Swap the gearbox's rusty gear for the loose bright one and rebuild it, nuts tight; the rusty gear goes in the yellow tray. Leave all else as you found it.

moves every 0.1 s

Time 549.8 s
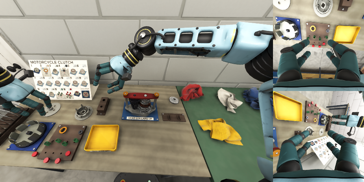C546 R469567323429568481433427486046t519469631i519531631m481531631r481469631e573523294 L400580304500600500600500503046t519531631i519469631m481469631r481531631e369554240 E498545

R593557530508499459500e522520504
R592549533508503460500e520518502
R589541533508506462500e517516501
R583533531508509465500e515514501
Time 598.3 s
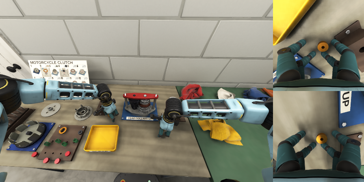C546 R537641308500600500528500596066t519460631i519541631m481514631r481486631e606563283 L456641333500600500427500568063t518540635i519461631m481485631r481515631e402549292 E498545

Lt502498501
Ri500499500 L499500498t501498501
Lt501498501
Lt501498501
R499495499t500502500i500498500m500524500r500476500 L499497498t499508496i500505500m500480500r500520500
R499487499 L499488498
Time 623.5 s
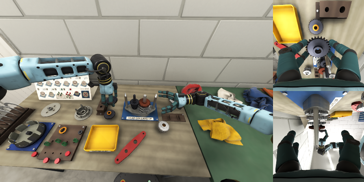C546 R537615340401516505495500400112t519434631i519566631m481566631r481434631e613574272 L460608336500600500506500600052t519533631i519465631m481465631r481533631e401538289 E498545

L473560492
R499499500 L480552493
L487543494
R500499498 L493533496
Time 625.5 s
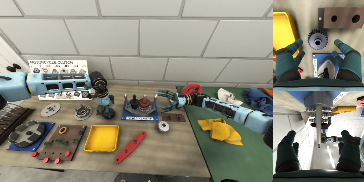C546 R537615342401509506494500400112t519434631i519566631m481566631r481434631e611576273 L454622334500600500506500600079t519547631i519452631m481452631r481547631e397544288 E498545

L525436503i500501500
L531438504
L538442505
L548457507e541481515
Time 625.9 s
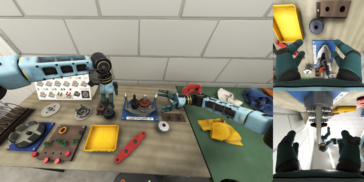C546 R537615342401509506494500400112t519434631i519566631m481566631r481434631e611576273 L464601336500600500506500600079t519547631i519453631m481452631r481547631e403536290 E498545

L558473508
L565487510
L569495510
L570499510
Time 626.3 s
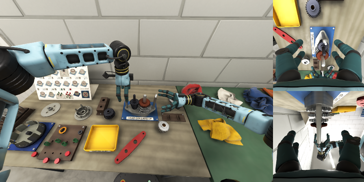C546 R537615342401509506494500400112t519434631i519566631m481566631r481434631e611576273 L484594339499600499506501600079t519547631i519453631m481452631r481547631e421533296 E498545

L569501510
L562508509
L552518507
L534530504
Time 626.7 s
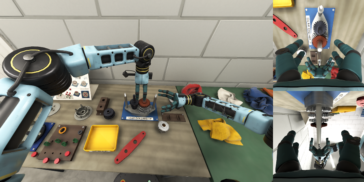C546 R536615342401509506494500400112t519434631i519566631m481566631r481434631e611576273 L506596342499600499506501600079t519547631i519453631m481452631r481547631e443537299 E498545

L516540502
L504545501
L499546500
L498541499
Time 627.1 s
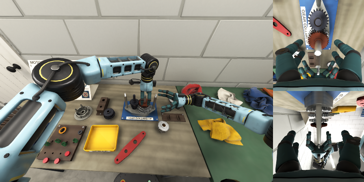C546 R536615342401509506494500400112t519434631i519566631m481566631r481434631e611576273 L510610343500600499506501600079t519547631i519453631m481452631r481547631e447544300 E498545

L499534498
L499522498
hold
hold
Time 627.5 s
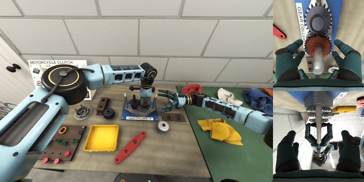C546 R536615342401509506494500400112t519434631i519566631m481566631r481434631e611576272 L510619343500600500506500600079t519547631i519453631m481452631r481547631e447548301 E498545

hold
hold
Lt500494500i500505500m500505500r500495500
hold
L499499499t500494500i500505500m500505500
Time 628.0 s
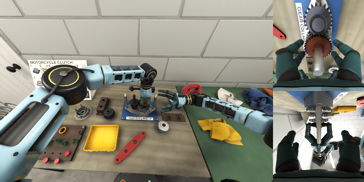C546 R536615342401509506494500400112t519434631i519566631m481566631r481434631e611576273 L510619343500600500506500600072t519543631i519456631m481455631r481544631e447548301 E498545

Lt500494500i500505500m500505500r500495500
Lt500494500i500505500m500505500r500495500
Lt500499500i500501500m500505500r500495500
Lm500499500r500495500
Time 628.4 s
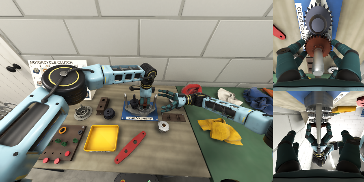C546 R536615342401509506494500400112t519434631i519566631m481566631r481434631e611576273 L510619343500600500506500600066t519540631i519458631m481459631r481540631e447548301 E498545

Lt500495500i500507500m500507500r500494500
Lt500483498i500524497m500524497r500478497
Lt500473495i500539490m500539490r500463490
L499496499t499471493i500543487m500543486r500458486
L499490499t499473493m500543486
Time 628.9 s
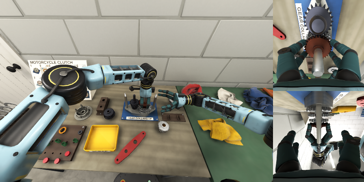C546 R537615342401509506494500400112t519434631i519566631m481566631r481434631e611576272 L510619343500600500506500600057t519536631i519462631m481461631r481538631e448548301 E498545

L499485499m500543486
L499480499
L499482498
L499485498
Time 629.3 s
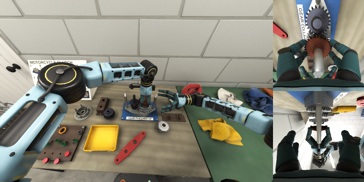C546 R536615341401509506494500400112t519434631i519566631m481566631r481434631e611576272 L510615343500600500506500600057t519535630i519462631m481461631r481538631e447546301 E498545

hold
hold
hold
hold
R492499498
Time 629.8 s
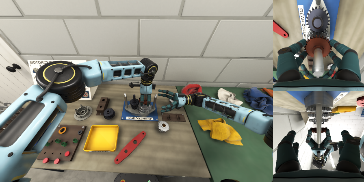C546 R536615341401509506494500400112t519434631i519566631m481566631r481434631e611576272 L510613343500600500506500600057t519535630i519462631m481461631r481538631e447545301 E498545

R483499499
R469499499
R459499500
R456499500
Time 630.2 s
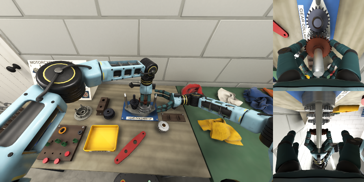C546 R528615342401509505495500400112t519434631i519566631m481566631r481434631e609577274 L510613343500600500506500600057t519535630i519462631m481461631r481538631e447545301 E498545

R459499500
R465498499
R471498499 L499498498
R476498499
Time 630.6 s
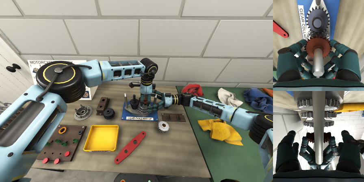C546 R516615342401509505495500400112t519434631i519566631m481566631r481434631e606579278 L510613343500600500506500600057t519535630i519462631m481461631r481538631e447545300 E498545

R480499499
R486499499
Rr500501500
Rm500498501
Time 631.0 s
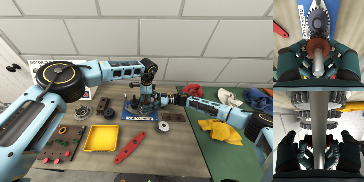C546 R511615343401508506494500400112t519434631i519566631m481568630r481432630e604580280 L510613343500600500506500600057t519535631i519462631m481461631r481538631e447545300 E498545

Rr500503501
Rm500497501
Rr500504501
Rt500511500i500498499 L499497498500499500500
Rt500522503i500488503
Rt500537503i500479505
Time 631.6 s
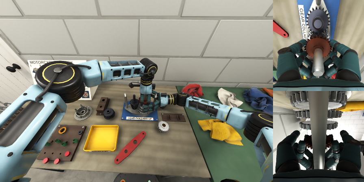C546 R511615343400508505494500400095t519449633i519560632m481568630r481433630e604580280 L510613343500600500505500600057t519535630i519462631m481461631r481538631e447545301 E498545

Rt500535500i500479504
Rt500531497i500479502
Rt500519497i500479501
Ri500479499
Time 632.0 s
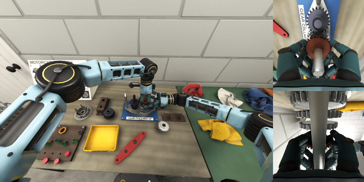C546 R511615343401508505495500400035t519484632i519535636m481568630r481433630e604580280 L510613343500600500505500600057t519535630i519462631m481461631r481538631e447545301 E498545

Rt500505499i500480498
Rt499506498i500480496
Rt499509498i500480495m500497502
Rt499510497i500481494
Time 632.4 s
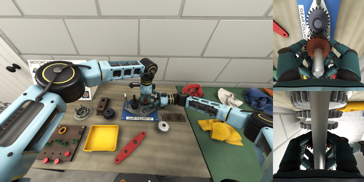C546 R511615343401508505495500400014t518486632i519516633m481569630r481433630e604580280 L510613343500600500505500600057t519535630i519462631m481461631r481537631e447545300 E498545

Rt500512496i500481493
Rt500513495
Rt501514494
Rt501515493
R499501498t501516492 L499493498
R499502498t500517491 L499489498
L500485498
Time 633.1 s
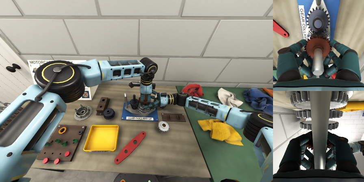C546 R511615343400508505495500400013t519487631i519517633m481569630r481434631e604580280 L510612343500600500505500600057t519535630i519462631m481461631r481538631e447545300 E498545

L500482498
L499481498
L499482499
L498486499
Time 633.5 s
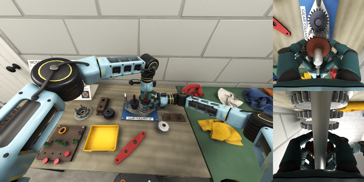C546 R511615343401508506494500400013t519488630i519517634m481566632r481435631e604580280 L510608343500600500505500600057t519535630i519462631m481461631r481537631e447543300 E498545

hold
hold
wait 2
Rt500491500i500501500
Rt500486499i500501500
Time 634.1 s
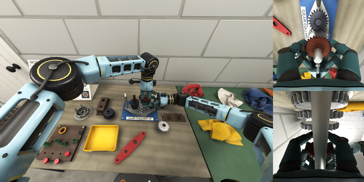C546 R511615343401508506494500400014t519487630i519517634m481565632r481435631e604580280 L510607343500600500505500600057t519535630i519462631m481461631r481537631e447542300 E498545

Rt500482499i500499500 L499496498
Rt500491500i500499500
Rt500503501
Rt500509501
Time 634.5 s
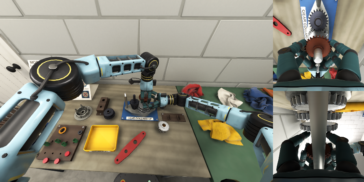C546 R511615343401509506494500400028t519473630i519518634m481565632r481435631e604580280 L510606343500600500505500600057t519535630i519462631m481461631r481538631e447542300 E498545

Rt500509500
Rt500505500
hold
Rt500501500i500498499
hold
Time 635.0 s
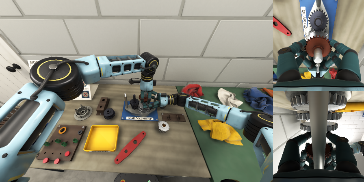C546 R511615343401509506494500400019t519482630i519517633m481565632r481435631e604580280 L510606343500600500505500600057t519535630i519462631m481461631r481538631e447542300 E498545

Ri500497499
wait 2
R499498499 L499503498
R499497499 L499510498
L499515498
L499515498
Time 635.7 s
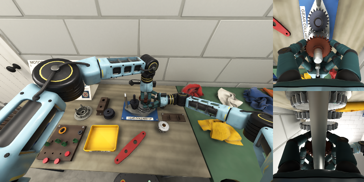C546 R511615343401509506494500400019t519482630i519517633m481565632r481435631e604580280 L510610343500600500505500600057t519535630i519462631m481461631r481538631e447544300 E498545

L499510498
Ri500498500
L499501498
hold
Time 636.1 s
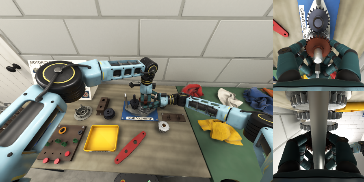C546 R511615343401508506494500400019t519482630i519517634m481567631r481435631e604580280 L510612343500600500505500600057t519535630i519462631m481461631r481538631e447545300 E498545

Ri500498500
hold
Rt500505501i500493497
Ri500485494
hold
Rt500506500
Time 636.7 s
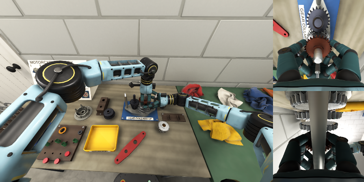C546 R511615343400508506494500400014t518485632i519515633m481567631r481434630e604580280 L510612343500600500505500600057t519535630i519462631m481461631r481538631e447545301 E498545

Rt500509499
Rt500511498
Rt500513497
R499498498t500514495
Rt500514493
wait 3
R499500498 L499492499
